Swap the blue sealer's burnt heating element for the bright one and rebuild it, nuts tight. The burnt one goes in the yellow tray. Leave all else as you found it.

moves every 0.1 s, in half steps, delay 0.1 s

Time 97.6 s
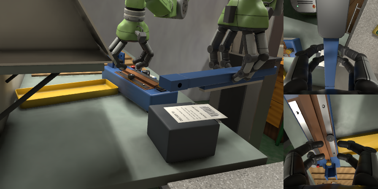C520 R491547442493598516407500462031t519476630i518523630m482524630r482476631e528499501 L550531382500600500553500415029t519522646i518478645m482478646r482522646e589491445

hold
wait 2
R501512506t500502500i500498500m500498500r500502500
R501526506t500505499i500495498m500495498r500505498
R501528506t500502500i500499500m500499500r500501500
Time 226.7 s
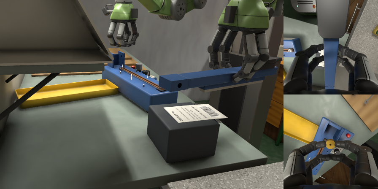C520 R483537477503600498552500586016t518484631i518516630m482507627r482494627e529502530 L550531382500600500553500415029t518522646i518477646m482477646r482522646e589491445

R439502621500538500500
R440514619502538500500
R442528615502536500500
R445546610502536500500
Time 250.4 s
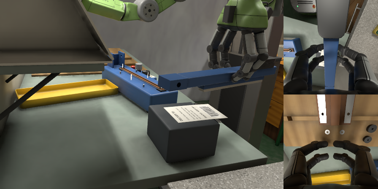C520 R434556499502600494594501535010t518487631i518513631m482513630r482487630e503506536 L550531382500600500553500415029t518522646i518477646m482477646r482522646e589491445

R583418440504492499500t500499500i500499500m500500501r500500501
R587432435504492499500t500501499i500497499m500497499r500502499
R596458430504490497500t500501501i500500501m500500501r500500501
R603482424504488497500t500501500i500499500m500498500r500502500
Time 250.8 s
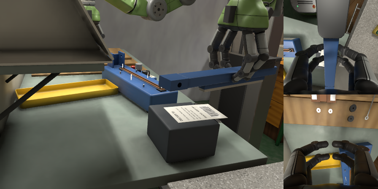C520 R450539487500600495592502540007t518488630i518510630m482511630r482489630e511504531 L550531382500600500553500415029t518522646i518477646m482477646r482522646e589491445

R609496421504488499500t500502500i500498499m500498499r500503499
R609498421504490499500t500501501i500501501m500500501r500499501
R607500424502490500500i500501501m500501501
R602500427502490500500r500498501
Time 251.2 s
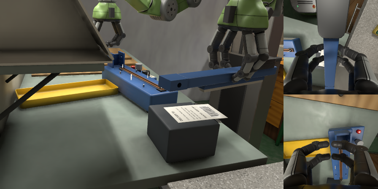C520 R472537471500600498588501547004t518490630i518509629m482509629r482492630e521503524 L550531382500600500553500415029t518522646i518477646m482477646r482522646e589491445

R582506442502490500500
R560514460
R535528478500496498500
R517538491
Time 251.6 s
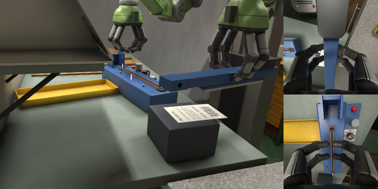C520 R489539458500600500585500553005t518489631i518510631m482510631r482490631e529504518 L550531382500600500553500415029t518522646i518477646m482477646r482522646e589491445

R506536499
R503530504498500500500
R501516504
hold
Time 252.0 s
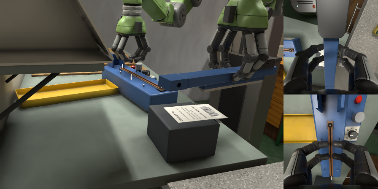C520 R491546456500600500585500553005t518489631i518510631m482510631r482490631e530509518 L550531382500600500553500415029t518522646i518477646m482477646r482522646e589491445

hold
hold
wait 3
R501498506
hold
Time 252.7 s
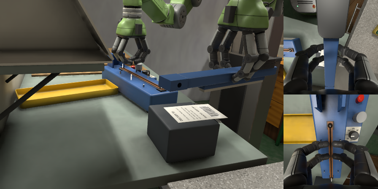C520 R491547456500600500585500553005t518489631i518510631m482510631r482490631e530510518 L550531382500600500553500415029t518522646i518477646m482477646r482522646e589491445

hold
hold
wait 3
R501516504
R501532504
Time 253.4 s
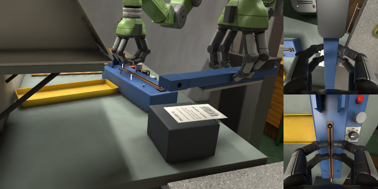C520 R491547456500600500585500553005t518489631i518510631m482510631r482490631e530510519 L550531382500600500553500415029t518522646i518477646m482477646r482522646e589491445

R501536504
R500528502t500503500i500497500m500497500r500503500
R501516504t500506500i500495500m500495500r500505500
R501506504i500495500m500495500r500505500
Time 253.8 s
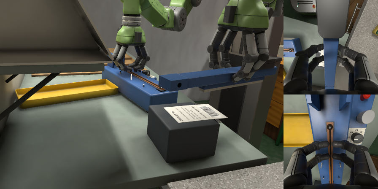C520 R491554456500600500585500553004t518490631i518510631m482510631r482490631e530513519 L550531382500600500553500415029t518522646i518477646m482477646r482522646e589491445

R501502506t500500499i500499499m500499499r500501499
Rt500502498i500496497m500496497r500504497
Rt500503497i500494496m500494496r500505496
Rt500503498i500495497m500495497
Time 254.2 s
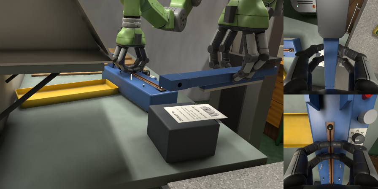C520 R491555456500600500585500553000t518493630i518508630m482507630r482492630e530513520 L550531382500600500553500415029t518522646i518477646m482477646r482522646e589491445

hold
R501500504
R501490504
R501480504
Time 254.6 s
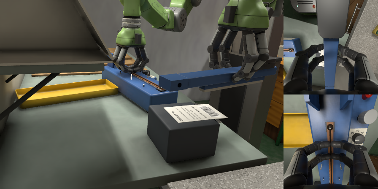C520 R491555456500600500585500553000t518493630i518508630m482507630r482492630e530513520 L550531382500600500553500415029t518522646i518477646m482477646r482522646e589491445

R501472504
R503470504
R503474504
R501480504
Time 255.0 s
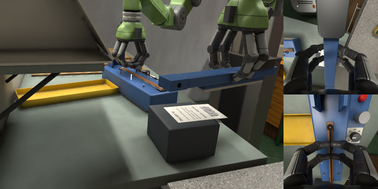C520 R491549456500600500585500553000t518493630i518508630m482507630r482492630e530511519 L550531382500600500553500415029t518522646i518477646m482477646r482522646e589491445

R501488504
hold
R501498504
hold
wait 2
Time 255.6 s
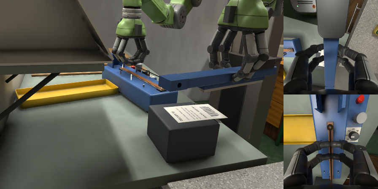C520 R491548456500600500585500553000t518493630i518508630m482507630r482492630e530510519 L550531382500600500553500415029t518522646i518477646m482477646r482522646e589491445

R501476504500502500500
R498458502500504500500
R488456498500520500500
R475470496500538500500
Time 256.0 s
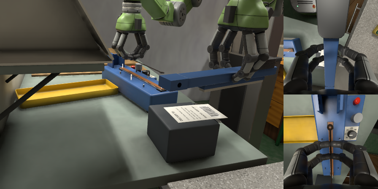C520 R491543456500600500586500551000t518493630i518508630m482507630r482492630e529508518 L550531382500600500553500415029t518522646i518477646m482477646r482522646e589491445

R458482489500564500500
R445494485500584500500
R434500482500596500500
R432506483500600502500
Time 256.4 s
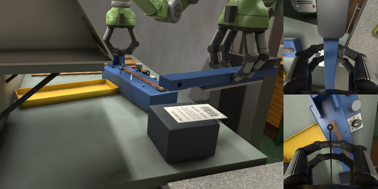C520 R481540453500600501600500504000t518493630i518508630m482507630r482492630e523504513 L550531382500600500553500415029t518522646i518477646m482477646r482522646e589491445

R433520485500602502500
R435534484498600502500
R443542487496588503500
R454542489496574503500
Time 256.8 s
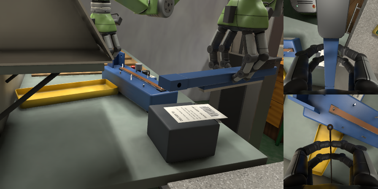C520 R466547448501600502574500432000t518493630i518508630m482507630r482492630e513497507 L550531382500600500553500415029t518522646i518477646m482477646r482522646e589491445

R468532493498552502500
R481518497498532502500
R492508499
R498502502498504500500e496488499
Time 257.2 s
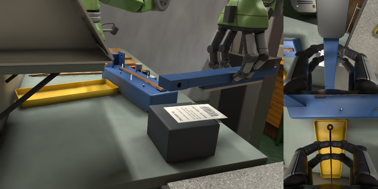C520 R461552447501600502553501415000t518493630i518508630m482507630r482492630e510493506 L550531382500600500553500415029t518522646i518477646m482477646r482522646e589491445

R501498504498502500500
hold
hold
hold
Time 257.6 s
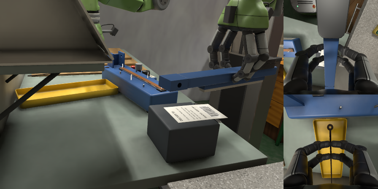C520 R460552447501600501552500415000t518493630i518508630m482507630r482492630e510492506 L550531382500600500553500415029t518522646i518477646m482477646r482522646e589491445

R501514504
R501532504
R501546504
R499550504
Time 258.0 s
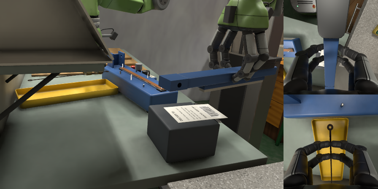C520 R460556447501600501552500415000t518493630i518508630m482507630r482492630e510492506 L550531382500600500553500415029t518522646i518477646m482477646r482522646e589491445

R499552504
R499550504 Lt501467483i499546473m499546472r499454472
R499536504 Li499546473m499546472r499454472
R501522504t500502499i500496498m500496498r500504498 Li499546473m499546472r499454472
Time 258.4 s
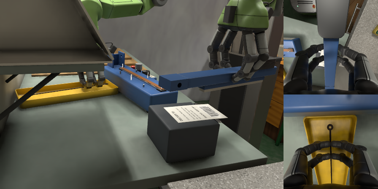C520 R459567447501600501552501415000t518493630i518508630m482507630r482492630e508489504 L550531382500600500553500415029t519522646i518477646m482477646r482522646e589491445

R503510504t500501499i500499499m500499499r500501499 Li499546473m499546472r499454472
R503502504t500499500i500501500m500501500r500499500
Rt500498500i500502500m500502500r500498500
Rt500496500i500504500m500504500r500496500
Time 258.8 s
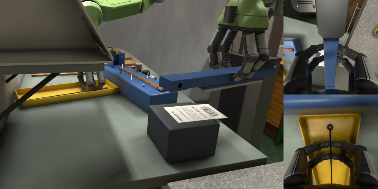C520 R459570446501600501552500415000t518492630i518508630m482508630r482492630e507486503 L550531382500600500553500415029t519522646i518477646m482477646r482522646e589491445

hold
hold
hold
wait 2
R503474506t500497500i500502500m500503500r500498500
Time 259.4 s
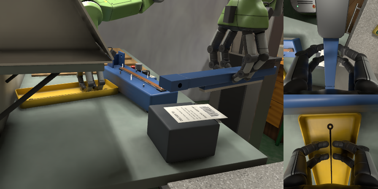C520 R459570446501600501552500415007t518489630i518512630m482511630r482488630e507486503 L550531382500600500553500415029t519522646i518477646m482477646r482522646e589491445

R501448508
R503420520498494500500m500502500r500498500
R504402536500490500500
R503392556500484500500
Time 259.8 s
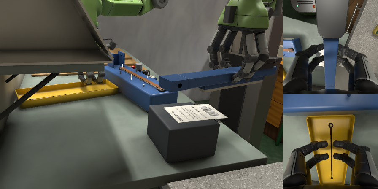C520 R459561447500600500554500416011t518486630i518513630m482514630r482487630e509493506 L550531382500600500553500415029t519522646i518477646m482477646r482522646e589491445

R501396571502478498500
R501428571502478498500
R500458563504480497500
R501476557504482497500
